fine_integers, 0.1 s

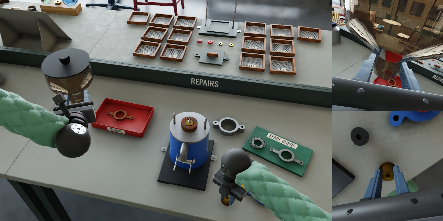R 646 -326 41, 0 1 -100, -42 -91 -1, 23. L 668 179 371, 86 48 -16, 49 -87 0, 47. Base. Camera 102 -318 1016, 65 24 -72, 31 -95 -4
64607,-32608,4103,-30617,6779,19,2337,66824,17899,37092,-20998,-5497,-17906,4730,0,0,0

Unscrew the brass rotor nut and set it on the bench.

64593,-32576,2468,-30575,6989,16,0,66862,17955,37132,-20986,-5506,-17927,3738,1,-2,1
